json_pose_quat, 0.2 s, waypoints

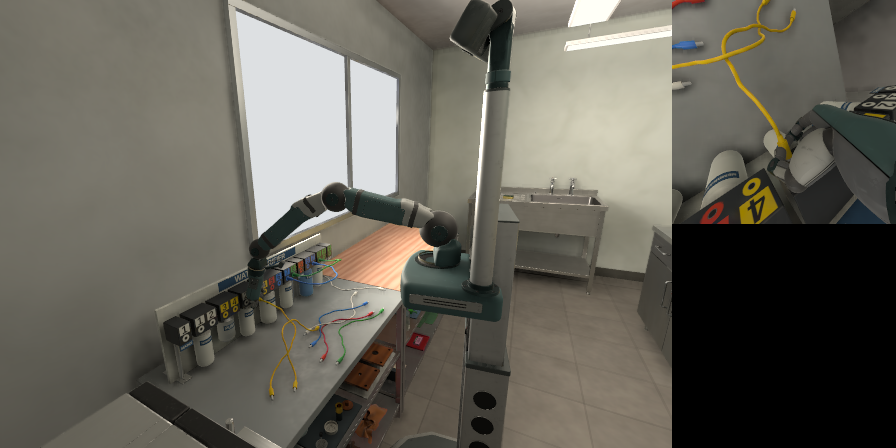R 733 49 170, 34 -56 -75, -3 80 -61, 0, tips 23 38 104, 18 60 107, 6 46 63. Base. Camera -2 1002 768, 36 -90 -25, -93 -37 -4
{"arm": {"position": [0.733, 0.049, 0.170], "rotation": [0.160, -0.071, 0.934, -0.312], "gripper": 0.000, "thumb": [0.023, 0.038, 0.104], "index": [0.018, 0.060, 0.107], "middle": [0.006, 0.046, 0.063]}, "base": [0.000, 0.000, 0.000]}

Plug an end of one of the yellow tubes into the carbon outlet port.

{"arm": {"position": [0.735, 0.049, 0.169], "rotation": [0.161, -0.066, 0.934, -0.313], "thumb": [0.022, 0.055, 0.094], "index": [0.022, 0.041, 0.095], "middle": [0.006, 0.045, 0.063]}, "base": [0.000, 0.000, 0.001]}
